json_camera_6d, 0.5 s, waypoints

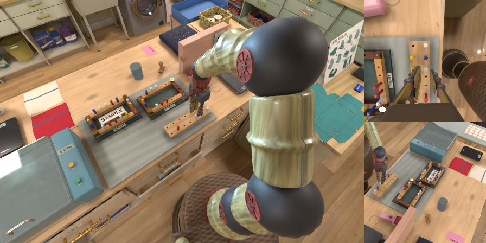R 74 -56 880, -1 50 86, 62 68 -39, 26. Camera 842, 0 -51 -86
{"arm": {"position": [0.074, -0.056, 0.880], "rotation": [0.786, -0.530, 0.316, 0.618, 0.682, -0.392], "gripper": 0.026}}

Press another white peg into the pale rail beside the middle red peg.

{"arm": {"position": [0.076, -0.049, 0.888], "rotation": [0.787, -0.531, 0.314, 0.617, 0.679, -0.399], "gripper": 0.026}}
